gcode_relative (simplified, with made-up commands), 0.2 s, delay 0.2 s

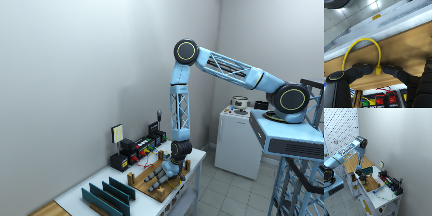R 598 76 14, 31 -21 -93, 67 74 6, 22, tips 0 -23 157, 30 125 157, 0 22 160, -30 122 159. Camera 382 921 710, 27 -92 -28, -96 -29 1

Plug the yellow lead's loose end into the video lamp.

G91 G1 X0.0 Y-1.2 Z-0.8 A0.0 B0.0 C0.0 S13.0
M100 (thumb) 0.0 1.0 0.0
M100 (middle) 0.0 -2.0 0.0
